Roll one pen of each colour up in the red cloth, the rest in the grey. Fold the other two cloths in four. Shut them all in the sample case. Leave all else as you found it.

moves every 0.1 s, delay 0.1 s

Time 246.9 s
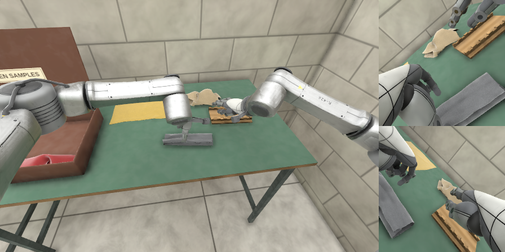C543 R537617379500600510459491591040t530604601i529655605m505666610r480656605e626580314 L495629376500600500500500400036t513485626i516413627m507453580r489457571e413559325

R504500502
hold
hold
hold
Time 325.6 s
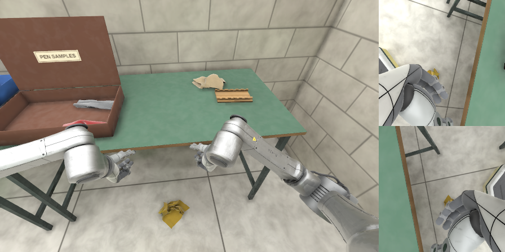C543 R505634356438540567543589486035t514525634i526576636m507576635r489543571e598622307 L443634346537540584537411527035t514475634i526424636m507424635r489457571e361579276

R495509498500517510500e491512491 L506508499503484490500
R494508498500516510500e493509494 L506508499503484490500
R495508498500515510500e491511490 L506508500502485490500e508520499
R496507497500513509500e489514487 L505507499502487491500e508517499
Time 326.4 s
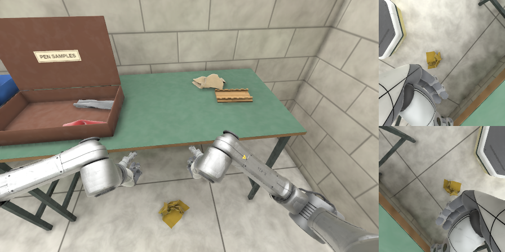C543 R502639356460528587512596475035t514525634i526576636m507576635r489543571e590632299 L446638347511528595503404528035t514475634i526424636m507424635r489457571e367596275

L500501499500499500500
R501500499500500500500
hold
Re504493508
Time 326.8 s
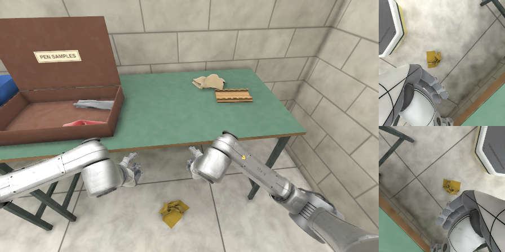C543 R502639356460528588511596475035t514525634i526576636m507576635r489543571e590632299 L446639347510528596502404528035t514475634i526424636m507424635r489457571e367597275

Re513478524
Re518464536
R500501499e517457539
Re513455538
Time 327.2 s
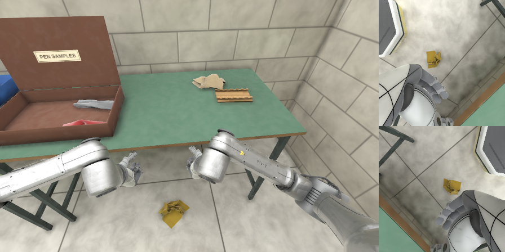C543 R501639356461527588511596475035t514525634i526576636m507576635r489543571e595624307 L446638347510528596503404528035t514475634i526424636m507424635r489457571e367597275

Re509453536
Re505452535
Re501451533
Re498452530
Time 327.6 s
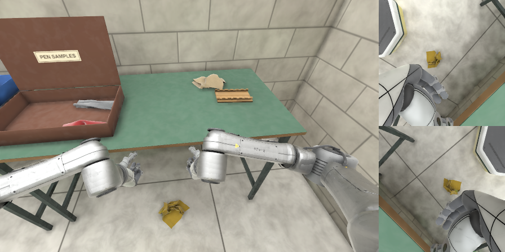C543 R501639356461527588511596475035t514525634i526576636m507576635r489543571e598605322 L446639347510528596503404528035t514475634i526424636m507424635r489457571e367597275

Re497467520
R501500500499500500500
hold
hold
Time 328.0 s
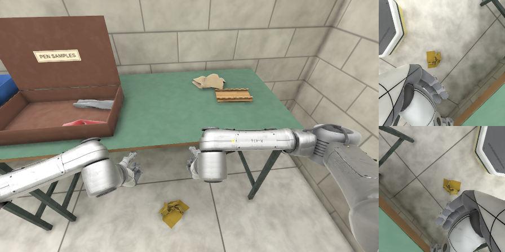C543 R502638356461528588511596475035t514525634i526576636m507576635r489543571e597591331 L446638347510528596503404528035t514475634i526424636m507424635r489457571e367597275

hold
R499502499501496497500t500498500i500502500m500502500 L498500499
R499504499502492494500t499495500i500506500m500506500 L496500498499501500500
R499505498503489491500t499493500i500507500m500507500 L494500498
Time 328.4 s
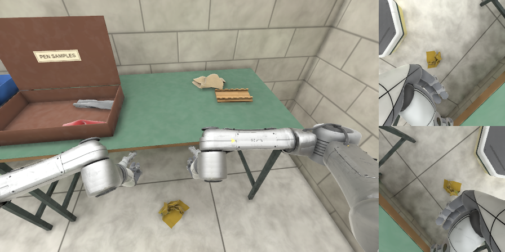C543 R501639356458528586515596476037t514524634i526577636m507577635r489543571e597591331 L445638347510528596503404528035t514475634i526424636m507424635r489457571e367597275

R499506498504487490500t499495500 L493500498499501501500
R498505499504485489500 L492499498499501501500
R498506499504485488500 L492499498499501500500
R498506499504485488500e495485508 L492499497498501500500
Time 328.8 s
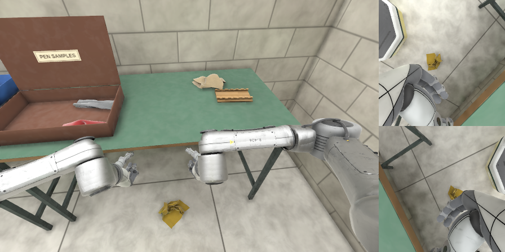C543 R500641355446530579533594487049t513518634i526583636m507583635r489543571e597587333 L442638346511530595504405530035t514475634i526424636m507424635r489457571e365594273

R498506499504485489500 L492499498
R498506500504485489500 L492499498499501500500
R498506499504485488500 L492500498499502500500
R498505499504485488500 L492500497498502501500
